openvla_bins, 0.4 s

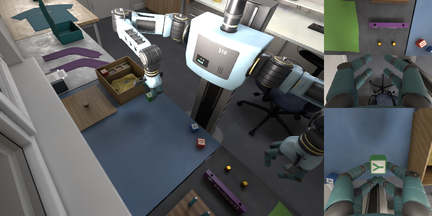R -41 -70 815, 1 59 81, -54 -67 50, 28, tips 19 -22 131, 19 23 131, -19 5 130, -19 -5 130. L 356 176 512, -5 63 78, -65 -61 45, 26, tips 19 21 131, 19 -21 131, -19 -21 131, -19 21 131. Base. Camera 716, 4 -63 -78

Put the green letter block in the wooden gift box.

88 89 144 131 156 162 30 128 128 128 128 128 128 128 128 128 128 128 128 128 128 128 128 128 128 59 128 128 128 128 128 128 128 128 128 128 128 128 128 128 128
